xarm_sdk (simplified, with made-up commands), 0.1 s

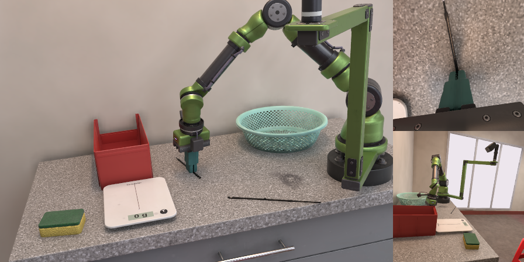R 433 183 15, 15 -9 -99, -53 -85 0, 3. Camera -221 1122 540, 52 -78 -34, -84 -53 -7
arm.set_servo_cartesian([432.6, 183.3, 15.2, -179.9, -9.9, -32.1])
arm.set_gripper_position(23)

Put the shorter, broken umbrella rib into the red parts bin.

arm.set_servo_cartesian([433.0, 183.6, 23.2, -179.6, -10.0, -32.4])
arm.set_gripper_position(7)
